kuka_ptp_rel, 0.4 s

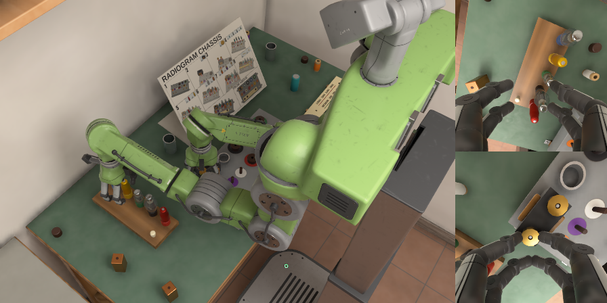R joints -38 -7 56 59 129 137 -54, 420 71 123, 0 0 -100, -77 -64 0, 18, tips 18 -18 146, 18 17 146, -18 6 142, -18 -5 142. L joints 10 2 66 40 127 139 -134, 551 282 184, 0 -1 -100, 33 -94 1, 50, tips 18 33 147, 18 -33 147, -18 -33 147, -18 33 147. Torso joints 824. Base. Camera -114 659 1341, 35 -47 -81, -79 -61 1

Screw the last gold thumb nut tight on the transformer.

R: PTP_REL {A1 0.77, A2 6.19, A3 -9.29, A4 4.79, A5 -2.11, A6 2.88, A7 43.07}
R: GRIP(3.5)
R: SET_thumb({thumb_x 0.0, thumb_y -2.9, thumb_z 2.2})
R: SET_index({index_x 0.0, index_y 4.3, index_z 2.3})
R: SET_middle({middle_x 0.0, middle_y 4.1, middle_z 2.4})
R: SET_ring({ring_x 0.0, ring_y -3.3, ring_z 2.4})
L: PTP_REL {A1 0.00, A2 -0.17, A3 0.11, A4 0.11, A5 -0.03, A6 0.03, A7 -0.02}
L: GRIP(50.4)
